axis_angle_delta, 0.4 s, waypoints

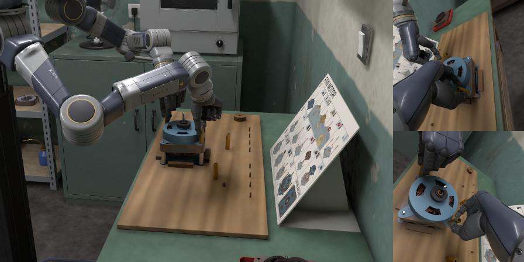R 546 -53 125, 0 -1 -100, 23 97 -1, 5, tips 17 34 123, 16 62 125, 7 45 63, -10 42 56, -22 42 51. L 431 51 125, 0 0 -100, -47 88 0, 6, tips 19 -32 124, 16 -61 125, 6 -45 63, -10 -42 56, -22 -41 51. Base. Camera 635 -1277 643, -8 92 -39, 100 9 2

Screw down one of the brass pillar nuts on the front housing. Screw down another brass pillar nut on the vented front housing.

right position: 0.0 0.0 0.0; rotation: 0.01 0.00 1.00 34.6; gripper: 0.0; thumb: -0.3 0.3 0.1; index: 0.0 -0.4 0.0; middle: -0.1 -0.1 1.1; ring: 0.0 -0.2 1.0; little: 0.1 -0.2 0.9
left position: 0.0 0.0 0.0; rotation: -0.01 0.01 1.00 24.5; gripper: 0.0; thumb: -0.4 -0.3 0.0; index: 0.0 0.4 0.0; middle: 0.0 0.1 1.2; ring: 0.0 0.2 1.0; little: 0.1 0.2 0.9
base: 0.0 0.0 0.0
